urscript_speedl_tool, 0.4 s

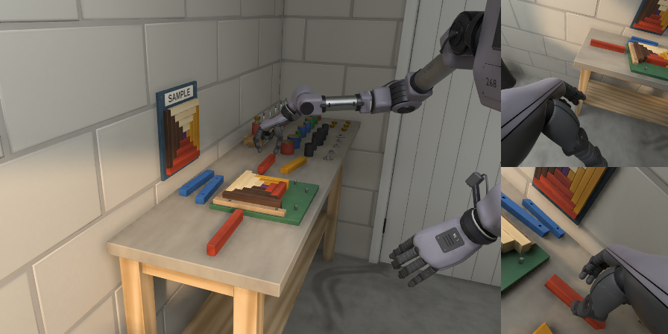R 72 469 1403, -5 100 0, -98 -5 21, 39, tips 15 20 124, 23 74 126, 5 74 126, -11 40 66, -27 38 59. L 363 457 727, 14 75 64, 95 -28 12, 96, tips 15 12 123, 26 -105 124, 5 -106 125, -16 -106 122, -40 -102 103. Base. Camera 1387, 1 36 93, 100 -2 0

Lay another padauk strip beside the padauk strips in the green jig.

speedl(in_tool([-0.031, 0.008, 0.052, 0.10, -0.01, 0.23]), a=5) # right
rq_move(152) # right
set_thumb([0.000, 0.000, 0.000]) # right
set_index([0.000, 0.000, 0.000]) # right
set_middle([0.000, 0.000, 0.000]) # right
set_ring([0.000, 0.000, 0.000]) # right
set_little([0.000, 0.000, 0.000]) # right
speedl(in_tool([0.000, 0.000, 0.000, 0.00, 0.00, 0.00]), a=5) # left
rq_move(0) # left
set_thumb([0.000, 0.000, 0.000]) # left
set_index([0.000, 0.000, 0.000]) # left
set_middle([0.000, 0.000, 0.000]) # left
set_ring([0.000, 0.000, 0.000]) # left
set_little([0.000, 0.000, 0.000]) # left
set_base([0.000, 0.000, 0.000])
